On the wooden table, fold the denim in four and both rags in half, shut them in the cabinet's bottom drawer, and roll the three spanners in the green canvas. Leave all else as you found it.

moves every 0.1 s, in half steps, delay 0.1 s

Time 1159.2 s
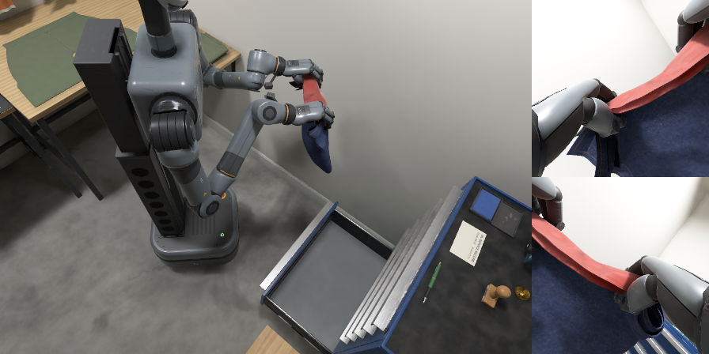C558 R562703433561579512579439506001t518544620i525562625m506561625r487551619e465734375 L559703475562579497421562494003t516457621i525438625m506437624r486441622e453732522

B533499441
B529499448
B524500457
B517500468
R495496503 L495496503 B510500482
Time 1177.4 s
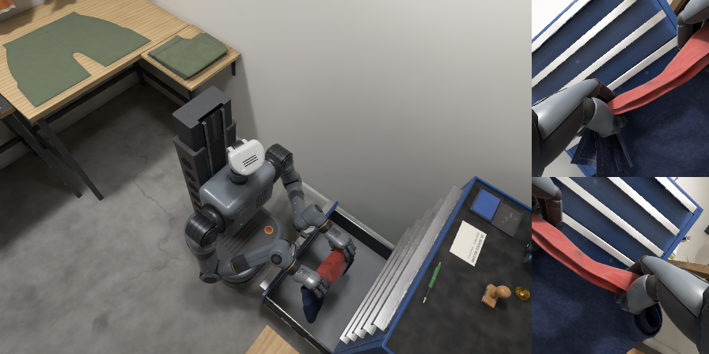C558 R574824329552578466560438449001t517544621i525562625m506561626r487551619e462855354 L601824361542578454440562551003t517457621i525438625m506437624r486442622e554852469

R536514517497500499500e519490467 L535512520
R536514517497498499500e520492478 L537514519499500498500
R536512517499498498500e522496495 L537514519498500496500
R537512519e525494487 L537514519
R537512519498500496500e525490475 L534514518499498498500
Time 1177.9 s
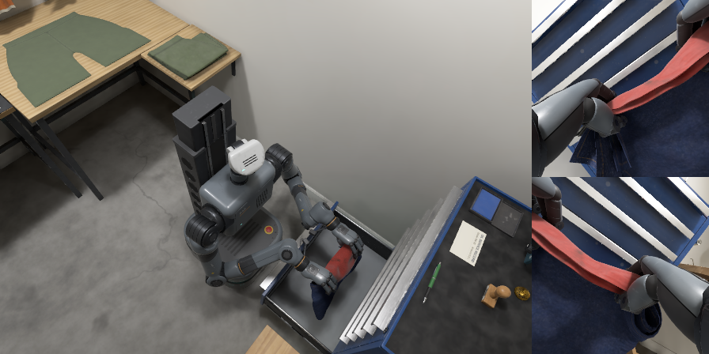C558 R584828334553577465560437451001t517544621i525562625m506561626r487551619e468853350 L612828367544577454441563550003t517457621i525438625m506437624r486442622e554850476

R536514517e523490483 L534514518499498498500
R532518513e519496497 L533518515
R528524510499500498500e514498501 L530524509499500498500
R526526507e512494489 L529526507
R526524507499500498500e513488477 L526524507499500498500
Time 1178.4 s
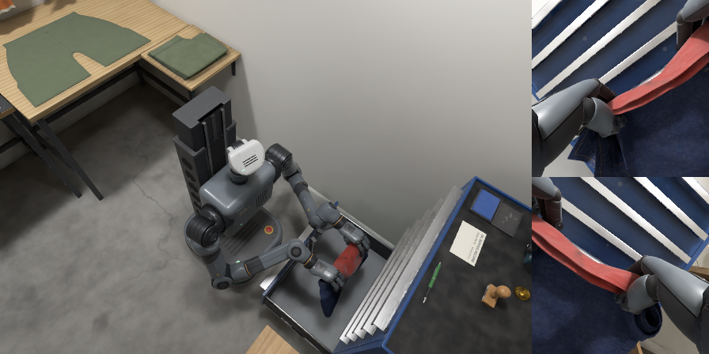C558 R594834338554576464559435451001t517544621i525562625m506561626r487551619e475851346 L621834370545576454441565549003t517457621i525438625m506437624r486442622e553848481

R526526507e514490484 L527526508
R526526507499500498500 L527528508499500498500
R526526507 L526526507
R526524507499500498500e517490489 L526524507499500498500
R526524507e521484475 L526524507
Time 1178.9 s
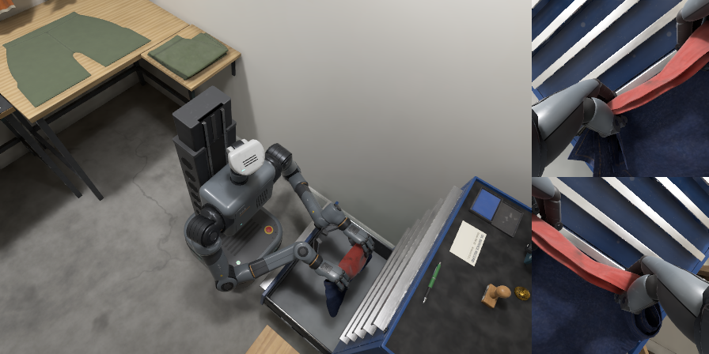C558 R602842340555575463558434452001t517544621i525562625m506561626r487551619e480848344 L629842372546575453442566548003t517457621i525438625m506437624r486442622e552848482

R528526506499500498500e521488484 L527526508499500498500
R529526507e520492499 L529526507
R524524508499500498500e520490494 L526524507499500498500
R514512504 L514514504
R504504500
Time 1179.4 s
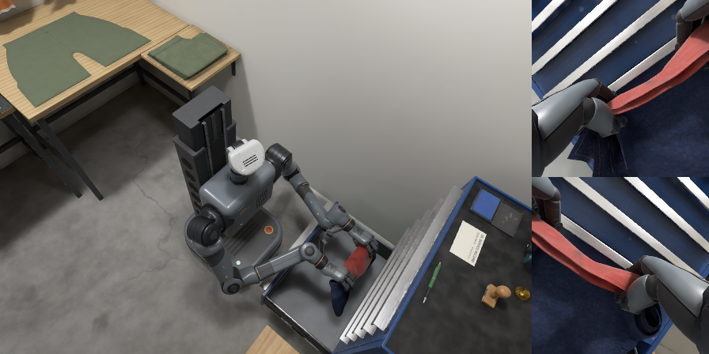C558 R608848341556574463557433452001t517544621i525562625m506561626r487551619e484846341 L635848374547575453443566548003t517457621i525438625m506437624r486442622e552848482

L500498500
hold
hold
hold
R498498501 L498498501
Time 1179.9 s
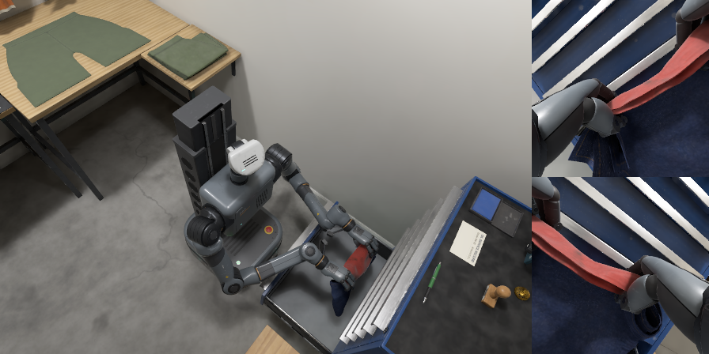C558 R608848341556574463557433452001t517544621i525562625m506561626r487551619e485846341 L635848374547574453443567548003t517457621i525438625m506437624r486442622e552849481

L498496501
hold
hold
hold
hold
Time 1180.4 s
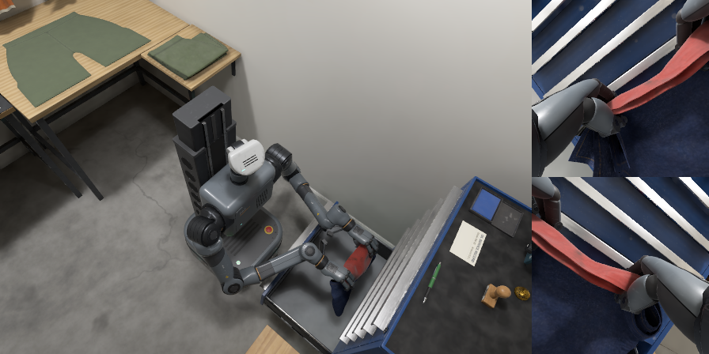C558 R608848341556574463557433452001t517544621i525562625m506561626r487551619e485846341 L635848374547575453443567548003t517457621i525438625m506437624r486442622e552849482

hold
hold
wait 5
L500500500
R502502499 L502504499
R504506498 L505506497497500499500
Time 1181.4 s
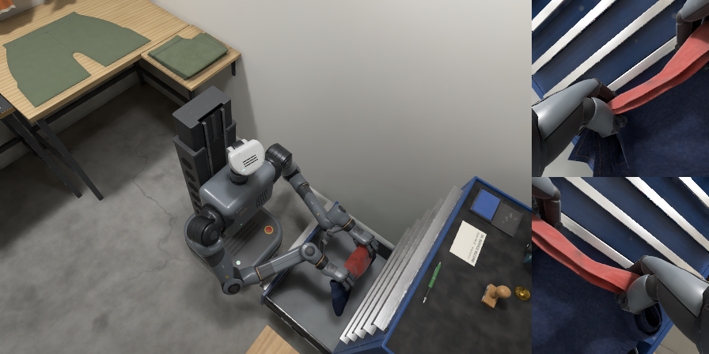C558 R608848341556574463557433452001t517544621i525562625m506561626r487551619e485846341 L635848374547574453443567548003t517457621i525438625m506437624r486442622e552849481

R505508497 L508508498
R505508497499500498500 L506508499
R505508497 L505508497
R505508497 L505508497
R507508496 L506508499499500498500
